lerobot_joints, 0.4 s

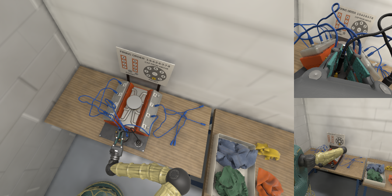R joints 85 44 43 122 -31 97 129, 700 -229 213, 99 -11 1, -11 -99 -1, 15. Torso joints 820. Base. Camera 527 -365 1303, 40 -3 -91, 7 -100 6
{"j1.pos": 84.7, "j2.pos": 44.5, "j3.pos": 43.2, "j4.pos": 122.0, "j5.pos": -31.3, "j6.pos": 97.2, "j7.pos": 128.9, "grip.pos": 14, "t1.pos": 819.8, "forward.pos": 0.0, "left.pos": 0.0, "turn_left.pos": 0.0}

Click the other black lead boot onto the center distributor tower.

{"j1.pos": 85.0, "j2.pos": 44.7, "j3.pos": 43.2, "j4.pos": 122.4, "j5.pos": -30.7, "j6.pos": 96.6, "j7.pos": 128.6, "grip.pos": 0, "t1.pos": 820.2, "forward.pos": -0.1, "left.pos": 0.0, "turn_left.pos": 0.0}
